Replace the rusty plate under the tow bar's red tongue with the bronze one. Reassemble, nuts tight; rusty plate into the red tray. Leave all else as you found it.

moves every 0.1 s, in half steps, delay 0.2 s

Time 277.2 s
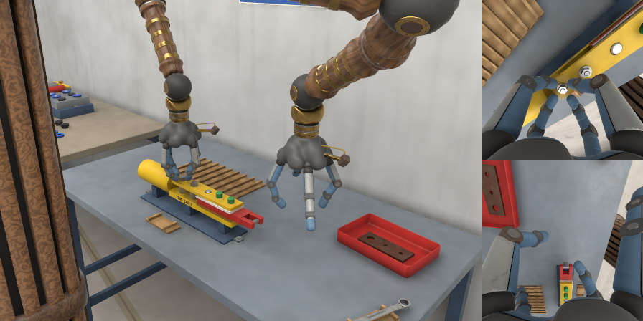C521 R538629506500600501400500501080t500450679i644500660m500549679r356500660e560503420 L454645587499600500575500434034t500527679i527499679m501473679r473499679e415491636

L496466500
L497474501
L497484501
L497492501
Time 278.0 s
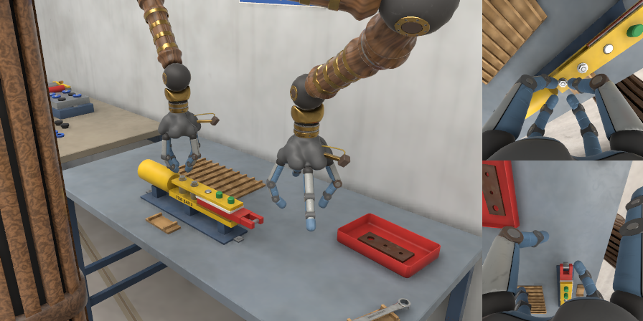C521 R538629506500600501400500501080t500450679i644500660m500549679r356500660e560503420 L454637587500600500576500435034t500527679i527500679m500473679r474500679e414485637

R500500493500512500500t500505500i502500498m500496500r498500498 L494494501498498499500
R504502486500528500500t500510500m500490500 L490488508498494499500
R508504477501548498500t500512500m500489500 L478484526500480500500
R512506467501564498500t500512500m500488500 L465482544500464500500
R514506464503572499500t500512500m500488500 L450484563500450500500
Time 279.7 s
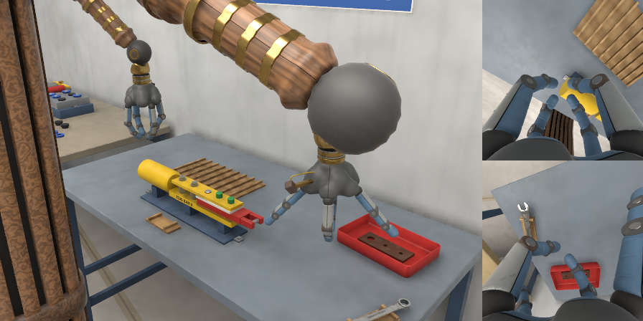C521 R551635479505600498535500594013t500483674i643500661m500515673r360500663e531533383 L416627639500600499576500565034t500527679i527500679m500473679r474500679e346481644

R519516463497576498500t500494503m500508504 Le494510498
R520520461498576499500 L502498497500500500500
R519524463498576499500r497500497
R518526461497576498500e466538504
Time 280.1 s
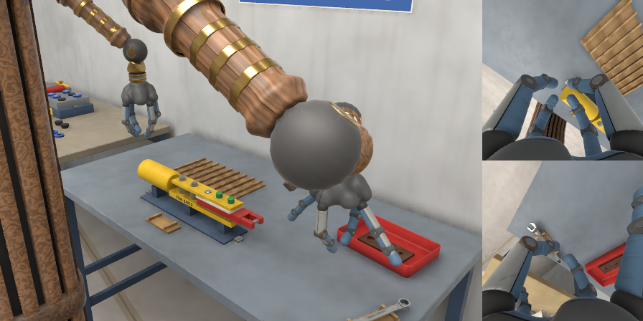C521 R555638471504600494581501558025t500478678i645500658m500522677r356500660e520544380 L414627642500600500570500571034t500527679i527500679m500473679r474500679e336487642

R515526462497576498500r498500498e486516503
R517524463497576498500r496500496e492508502 L498500499
R519524463498576499500e494506501
R519526463497576501500e494506501
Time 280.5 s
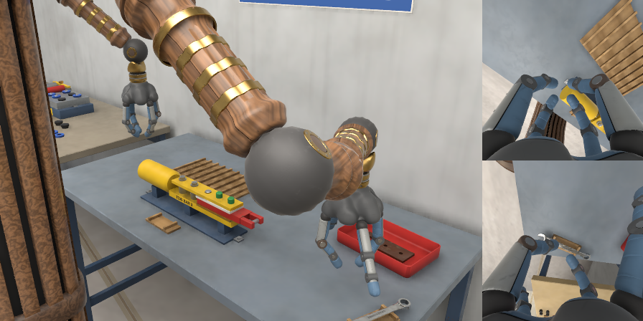C521 R560644463500600490600501502029t500476679i645500658m500524678r357500660e512552379 L414627642500600500570500571034t500527679i527500679m500473679r474500679e336486642

R518528461497576501500e497504501
R516526465497570501500e486516503
R513528468498560499500e488514504
R507532478498542499500e505498503
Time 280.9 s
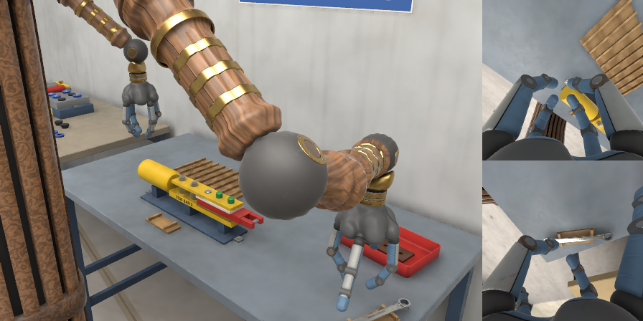C521 R564650455493599490584500446029t500476679i645500658m500524678r357500660e511553379 L414627642500600500570500571034t500527679i527500679m500473679r474500679e336487642

R504532486500522500500e510498506
R502526494
R500516500
R498506499
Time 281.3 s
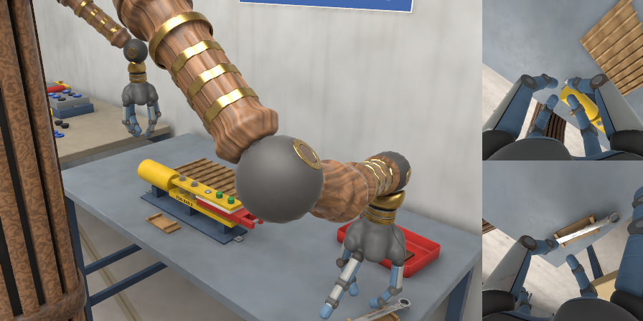C521 R566657451490599492566501425029t500476679i645500658m500524678r357500660e509554379 L414627642500600500570500571034t500527679i527500679m500473679r474500679e336487642

hold
R498498499
hold
hold
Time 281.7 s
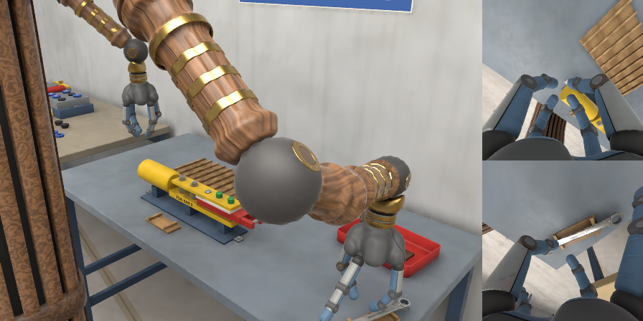C521 R566659451491599492567500425029t500476679i645500658m500524678r357500660e509555380 L414627642500600500570500571034t500527679i527500679m500473679r474500679e336487642

hold
hold
R500500500 L501498498
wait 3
R501508498500502500500
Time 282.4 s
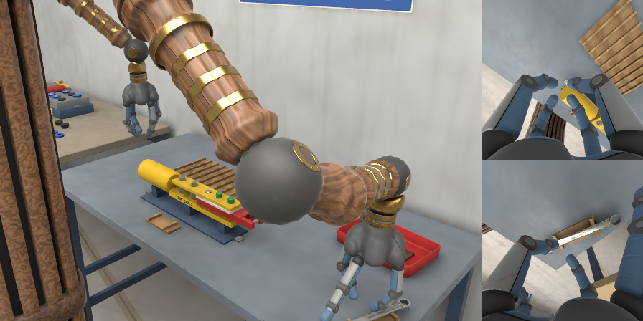C521 R566659451490599492567500426029t500476679i645500658m500524678r357500660e509555380 L414627642500600500570500571034t500527679i527500679m500473679r474500679e336487642

R503520499
R503530502
R505534503499502497500
R504534500
R500530500
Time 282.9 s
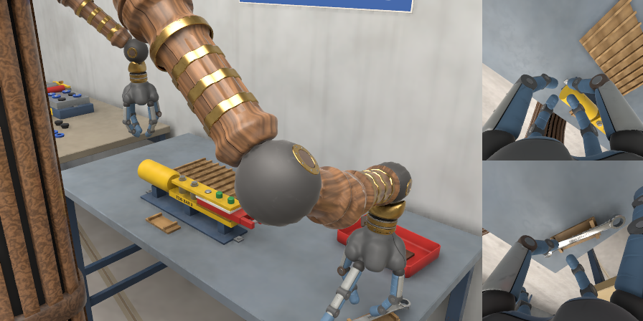C521 R567663451490599492566501425029t500476679i645500658m500524678r357500660e509557382 L414627642500600500570500571034t500527679i527500679m500473679r474500679e336487642

R498524499
R498518496500500500500e506502509
R498512499
R498506499
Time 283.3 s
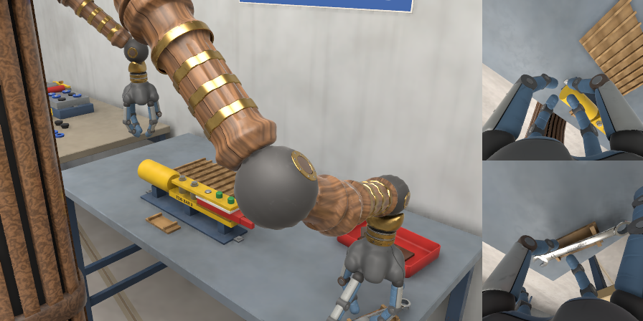C521 R567670451491599492565500424029t500476679i645500658m500524678r357500660e509560385 L414627642500600500570500571034t500527679i527500679m500473679r474500679e336487642

R498502499
hold
hold
hold
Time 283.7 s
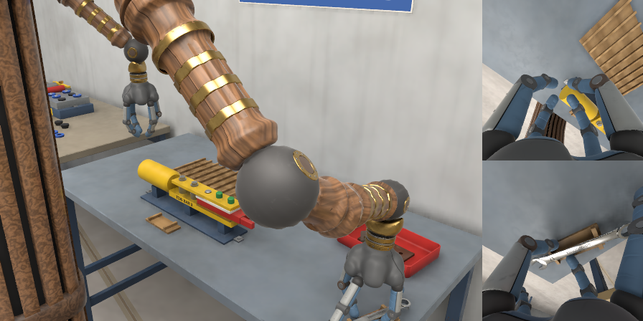C521 R567672451491599492565500424029t500476679i645500658m500524678r357500660e510560386 L414627642500600500570500571034t500527679i527500679m500473679r474500679e336487642

R498496499
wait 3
Rt500504500m500496500r497500497
hold
Rt500505500m500496500
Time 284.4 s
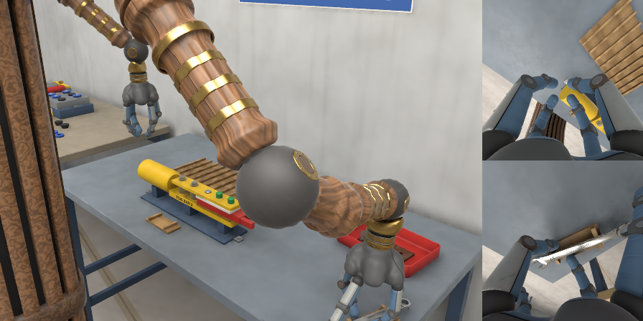C521 R567672451491599492565500424029t500476679i645500658m500524678r357500660e510560386 L414627642500600500570500571034t500527679i527500679m500473679r474500679e336487642

Rt500505500m500495500r497500497
Rt500504500m500495500
R498498499t500505500m500495500
Rt500501499m500497498
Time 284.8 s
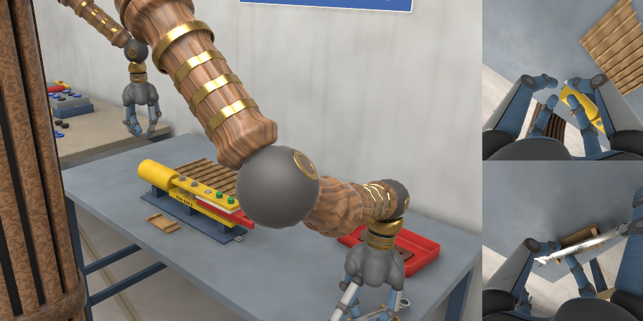C521 R567672451491599492565500424017t500482679i645500658m500519679r358500661e510560386 L414627642500600500570500571034t500527679i527500679m500473679r474500679e336487642

Rt500504497i495500504m500494496r499500499
Ri493500506r502500502
Rt500505498i492500506m500493497r504500503
Ri492500506r504500503
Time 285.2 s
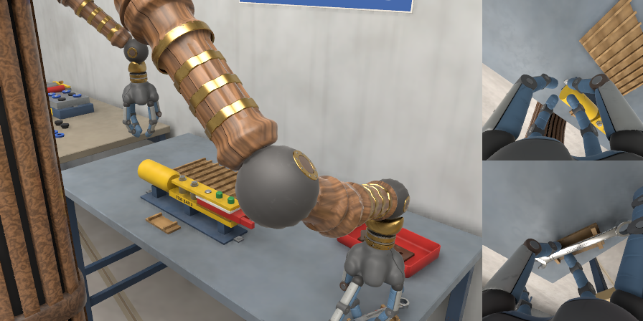C521 R567672451491599492565500424016t500483679i643500660m500518679r359500662e510560386 L414627642500600500570500571034t500527679i527500679m500473679r474500679e336487642

Ri492500506
Rr505500503
R498502499i494500504r505500504
R498508499i494500504r505500504
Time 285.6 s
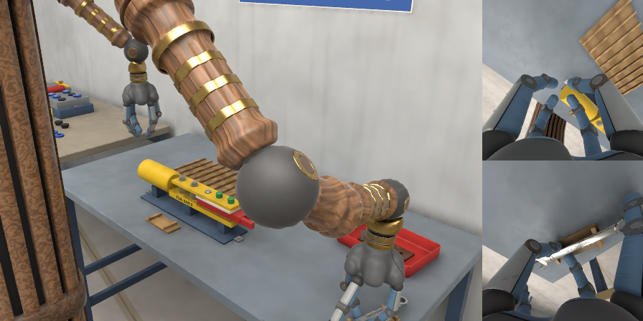C521 R567672451491599492565500424015t500483679i634500667m500518679r363500665e510560386 L414627642500600500570500571034t500527679i527500679m500473679r474500679e336487642

R498510499
Rr499500499
R498506499
R498502499
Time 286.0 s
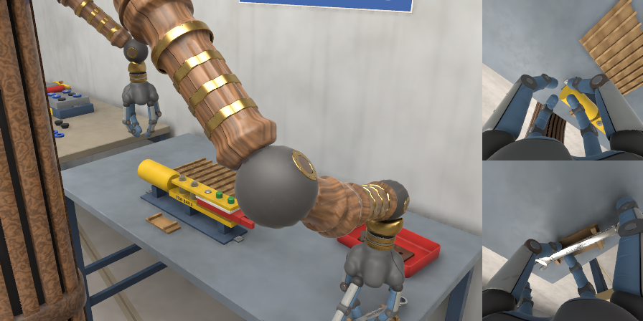C521 R567672451491599492565500424015t500484679i628500671m500518679r368500669e510560386 L414627642500600500570500571034t500527679i527500679m500473679r474500679e336487642

R498500499
hold
hold
hold
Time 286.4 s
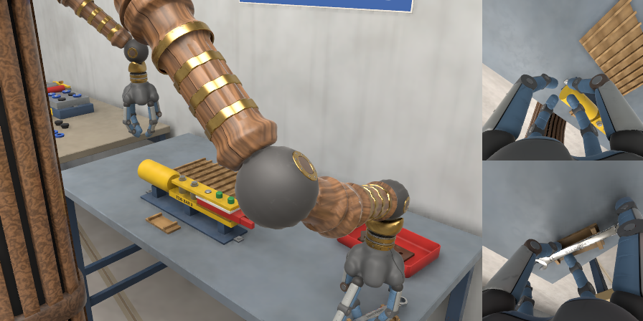C521 R567672451491599492565500424015t500484679i627500672m500518679r370500670e510561386 L414627642500600500570500571034t500527679i527500679m500473679r474500679e336487642

Rt500511494i501500499m500485492r494500496
Rt500519489i500499500m500474484r495500496
Rt500523485i496500502m500467477r498500498
Rt500522486i493500504m501468478r501500500
Ri493500504
Ri493500503r498500499
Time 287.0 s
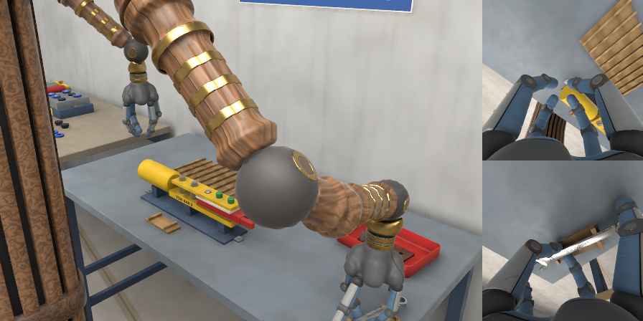C521 R567672452491599492565500424012t500485678i627500672m499517678r369500670e509561386 L414627642500600500570500571034t500527679i527500679m500473679r474500679e336487642

hold
hold
Ri497500502r498500499
hold
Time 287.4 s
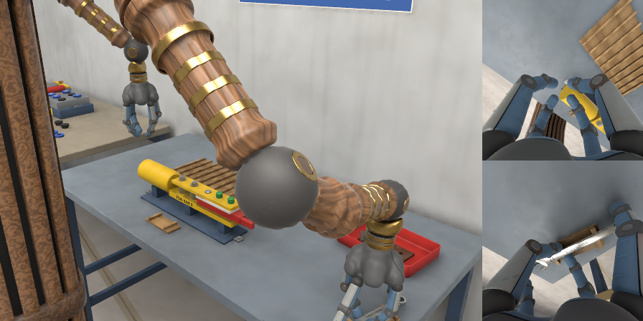C521 R567672452491599492565500424012t500485678i619500675m500517678r373500672e509561386 L414627642500600500570500571034t500527679i527500679m500473679r474500679e336487642

R499496497
R499492497
R498480499
R497468501500498500500
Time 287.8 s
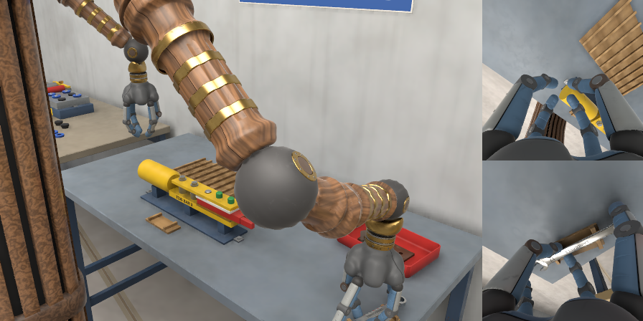C521 R567672451491599492565500424012t500485678i618500676m500517678r371500671e509561386 L414627642500600500570500571034t500527679i527500679m500473679r474500679e336487642

R491456506500492500500
R482448512500484500500e513476484
R465452528500470500500e519474486
R452458541500458500500e523474494
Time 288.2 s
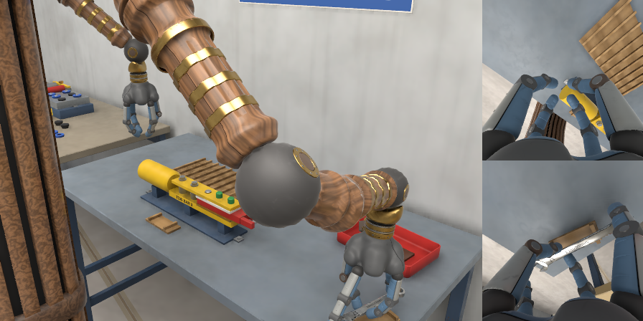C521 R566664452491599492569500427012t500485678i617500677m500517678r371500671e509558384 L414627642500600500570500571034t500527679i527500679m500473679r474500679e336487642

R444462550500450500500e526476500
R441462550502446501500e531474503
R439464551502446501500e533474507
R441462550502446501500e537474512
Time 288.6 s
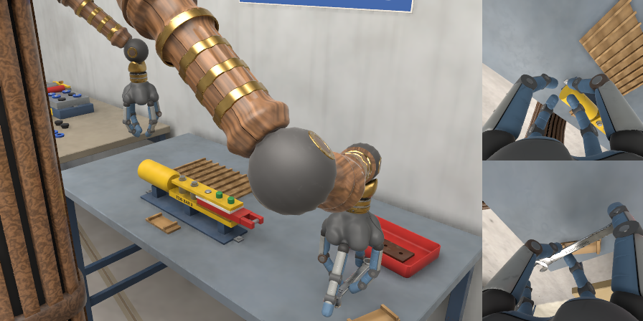C521 R554654463496599489591499459012t500485678i617500677m500517678r371500671e515551381 L414627642500600500570500571034t500527679i527500679m500473679r474500679e336487642

R441464550502446501500e540476519
R441464550502446501500e541478524
R441462550502446501500e544478531
R439464551502446501500e547478535
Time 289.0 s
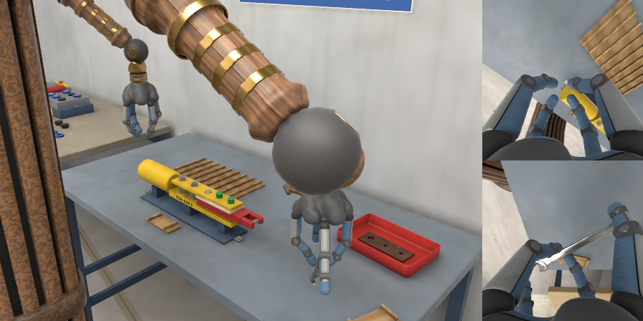C521 R542646475501599490600499501012t500485678i617500677m500517678r371500671e523545384 L414627642500600500570500571034t500527679i527500679m500473679r474500679e336487642

R441464550502446501500
R441464550502446501500
R441468550502446501500
R440474549501446503500
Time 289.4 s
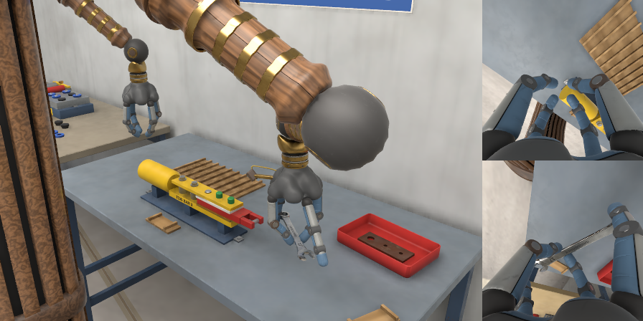C521 R529639487505600492591499542012t500485678i617500677m500517678r371500671e533540392 L414627642500600500570500571034t500527679i527500679m500473679r474500679e336487642

R440484549501446503500
R443494549502446501500
R443498549502446501500e538492577
R443498549501446503500
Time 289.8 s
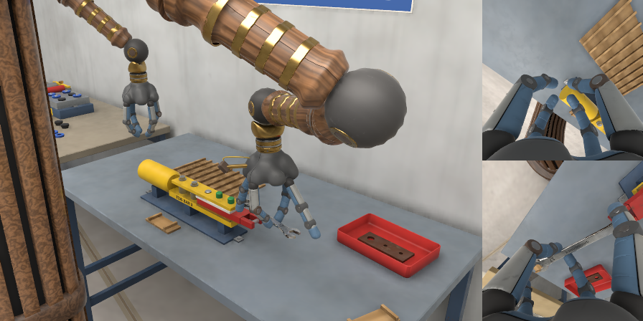C521 R516635498507600495565499576012t500485678i617500677m500517678r371500671e543539406 L414627642500600500570500571034t500527679i527500679m500473679r474500679e336487642

R441500550501446503500
R440500549501446503500
R441500548502446501500
R443500549503446502500
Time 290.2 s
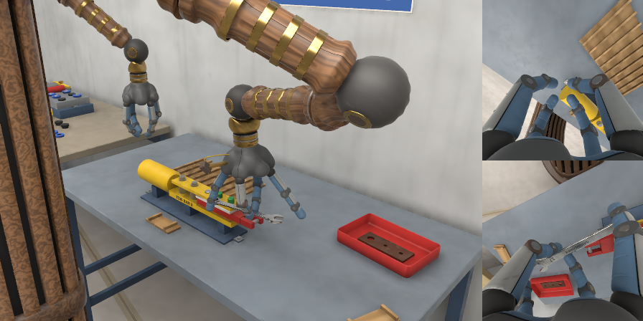C521 R505635509508600497533500594012t500485678i617500677m500517678r371500671e548538420 L414627642500600500570500571034t500527679i527500679m500473679r474500679e336487642

R443500549501446503500
R443498549501446503500e512488600
R443498549501444503500
R443500549501446503500
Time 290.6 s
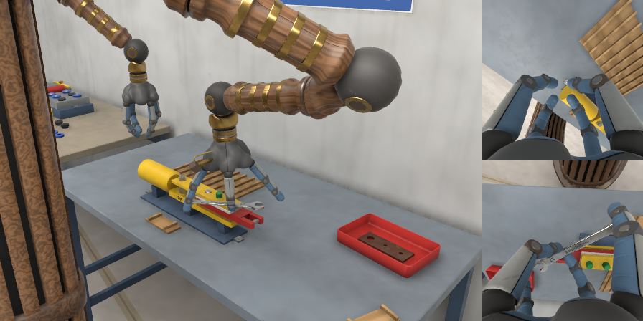C521 R490636522507600501486500599012t500485678i617500677m500517678r371500671e553537447 L414627642500600500570500571034t500527679i527500679m500473679r474500679e336486642

R443500549501446503500
R444498547501446503500
R445498548502446501500
R445500548502448501500
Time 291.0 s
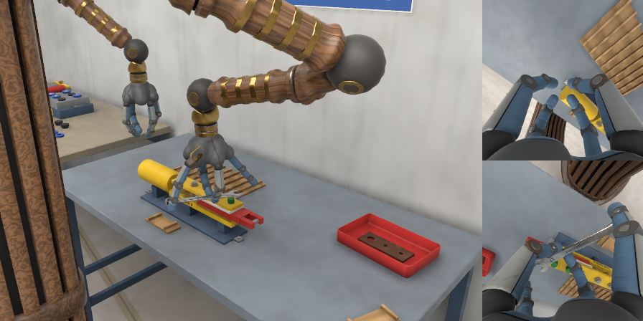C521 R479636532505600503450500587012t500485678i617500677m500517678r371500671e552535463 L414627643500600500570500571034t500527679i527500679m500473679r474500679e336486642

R450502541499452502500e480484587
R456504536499458502500e480482575
R464506529502466501500e481488559
R470508524502472501500
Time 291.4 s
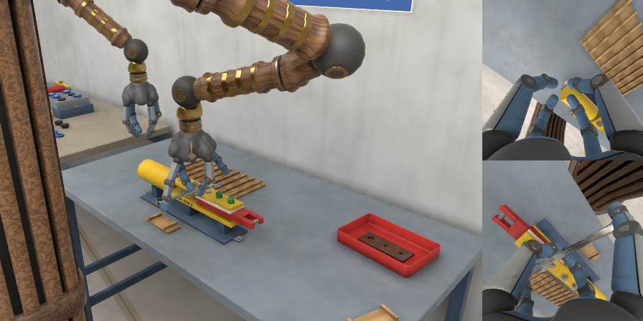C521 R466637544503600503419500558012t500485678i617500677m500517678r371500671e547531488 L414627643500600500570500571034t500527679i527500679m500473679r474500679e336486642

R473510520501474503500
R473510520499474502500
R475510520500476500500
R476508518502478501500
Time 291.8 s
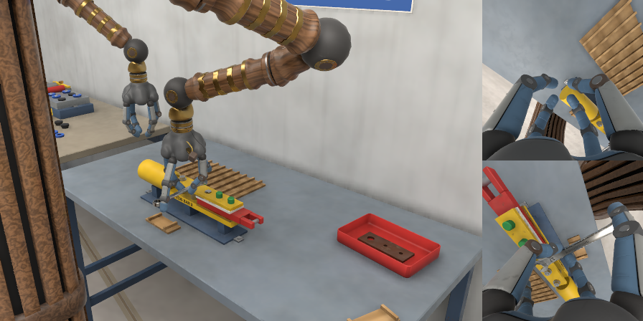C521 R460640549501600503408500539012t500485678i617500677m500517678r371500671e543530498 L414627642500600500570500571034t500527679i527500679m500473679r474500679e336486642

R482504512502484501500
R488502507500490500500
hold
hold
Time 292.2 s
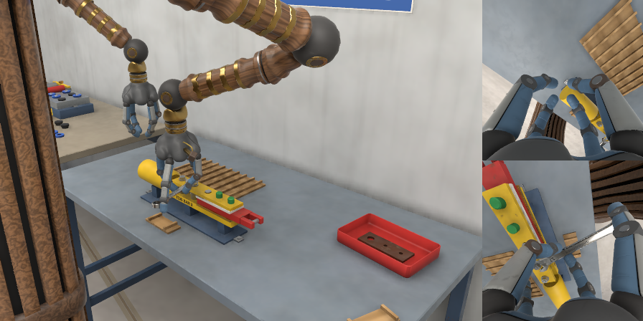C521 R456641553501600504404500527012t500485678i617500677m500517678r371500671e539530504 L414627643500600500570500571034t500527679i527500679m500473679r474500679e336486642

hold
R499498497
hold
hold
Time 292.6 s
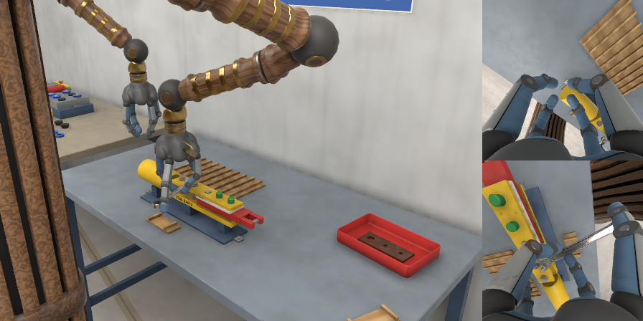C521 R456641553501600504404500527012t500485678i617500677m500517678r371500671e539530504 L414627642500600500570500571034t500527679i527500679m500473679r474500679e336486642

hold
hold
R500498496
R502498494
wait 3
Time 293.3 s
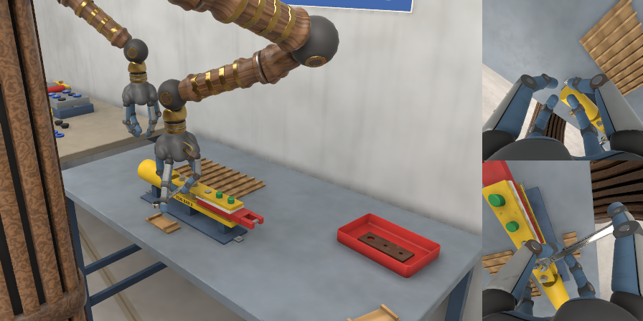C521 R456641553501600504404500527012t500485678i617500677m500517678r371500671e539530504 L414627642500600500570500571034t500527679i527500679m500473679r474500679e336486642

R499502497
R500506496502502501500
R502512494502504501500
R503514495502506501500
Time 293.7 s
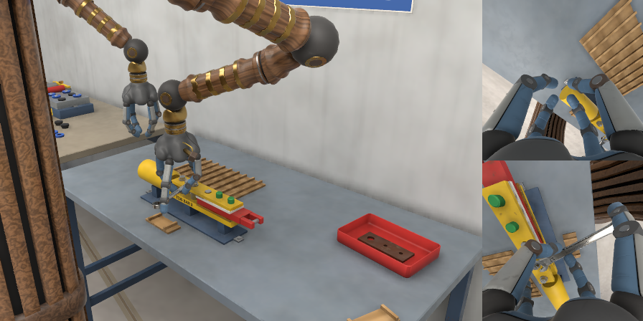C521 R456642553501600504404500527012t500485678i617500677m500517678r371500671e539530504 L414627643500600500570500571034t500527679i527500679m500473679r474500679e336486642

R502512497502506501500
R500508496502504501500
R499504502
R497500508
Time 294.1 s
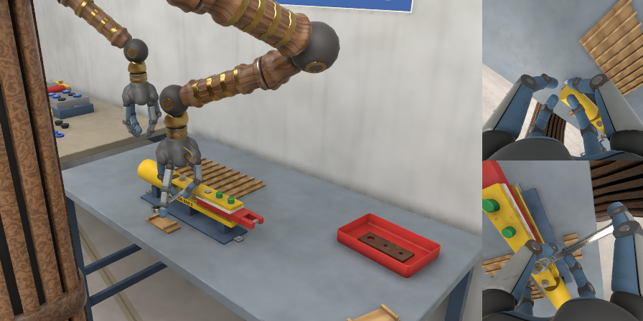C521 R456645552500600505405498531012t500485678i617500677m500517678r371500671e539533501 L414627642500600500570500571034t500527679i527500679m500473679r474500679e336486642

R496500509
R500500507
R507500504500496500500
R513498501500490500500t500520487m502468478
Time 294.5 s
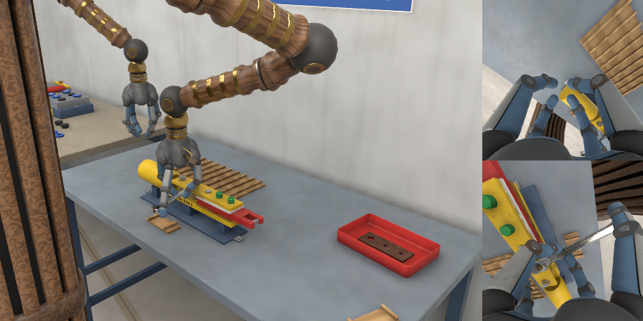C521 R456646555500600505405498531012t500485678i617500677m500517678r371500671e538534503 L414627643500600500570500571034t500527679i527500679m500473679r474500679e336486642

R521498497500480500500e510470506
R528498494501470498500e513462509
R528498494501466498500e513462509
R525498497500468500500e512464508
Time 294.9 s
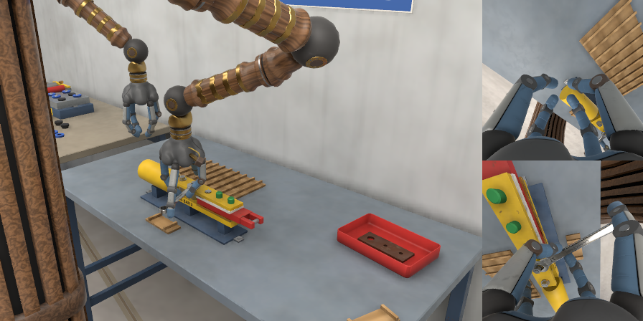C521 R459646555499600505402498520012t500486678i617498677m501517679r371500671e540530503 L414627642500600500570500571034t500527679i527500679m500473679r474500679e336486642

R521496501500474500500
R515496503500480500500m500467477
R508498505500488500500
R503498507
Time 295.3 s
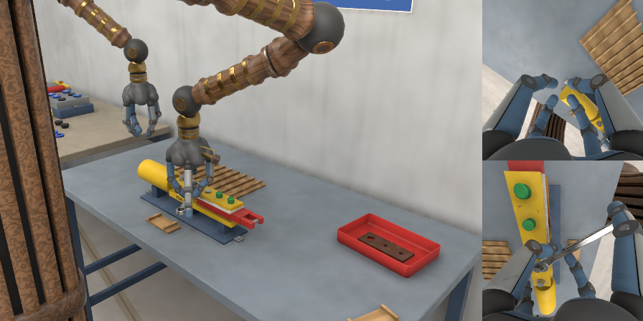C521 R464646555498600505400498497012t500486678i617498677m501517679r371500671e542523505 L414627642500600500570500571034t500527679i527500679m500473679r474500679e336486642

R500498507500498500500
R500498504
R500498504
R499498502
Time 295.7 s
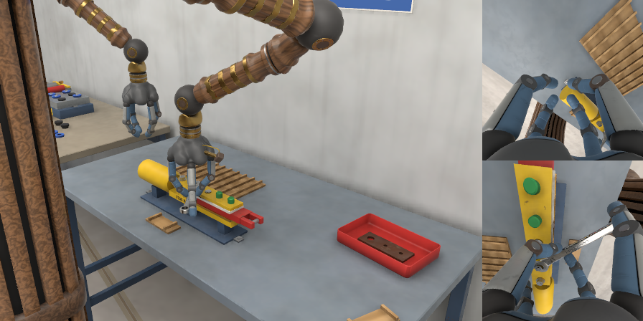C521 R464646557498600504400498492012t500486678i617498677m500517678r371500671e541521507 L414627643500600500570500571034t500527679i527500679m500473679r474500679e336486642

hold
hold
R489498498500518500500
R478498500500534500500
R473498502501546498500
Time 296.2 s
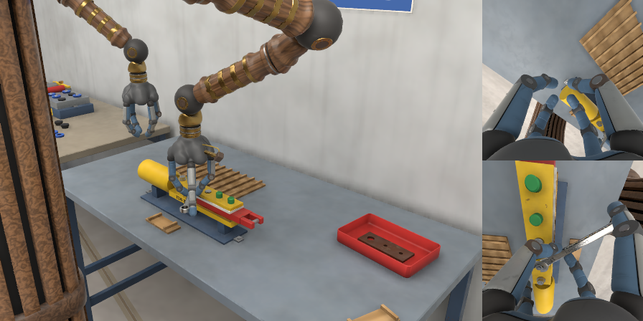C521 R464646558498600505400498494012t500486678i617498677m500517679r371500671e541523507 L414627642500600500570500571034t500527679i527500679m500473679r474500679e336486642

R468498505501552498500e481546497
R467500510500554500500e477546499
R468498513502556501500e475548498
R470498517503556499500
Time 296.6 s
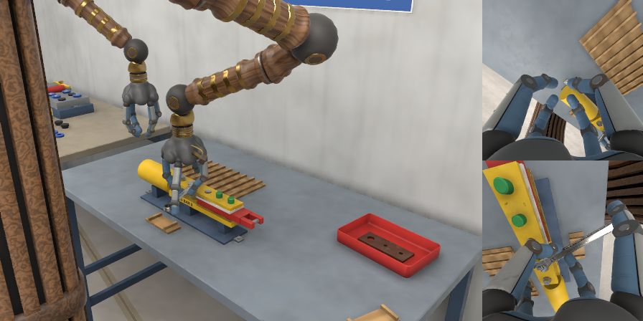C521 R458646559500600505404499529012t500486678i617497677m501517678r371500671e537533505 L414627642500600500570500571034t500527679i527500679m500473679r474500679e336486642

R473500520501556498500
R474498521500556500500
R478498524500554500500
R482500524501550498500e469534504
